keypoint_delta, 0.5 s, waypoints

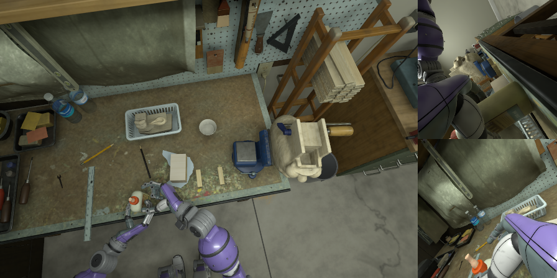R -230 802 79, -95 31 -11, -11 0 99, 41, tips 15 9 125, 15 85 125, 6 44 74, -10 40 66. L -276 903 68, -3 4 100, -100 1 -3, 53, tips 15 -11 125, 21 -80 126, 4 -78 125, -12 -78 122. Camera 983, -1 94 35, 100 1 0

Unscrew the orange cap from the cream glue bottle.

R500500500501500504501500495t500500500i500500500m500499500r500500501 L500500499517500502483500500t500491500i500511500m500510500r500510500
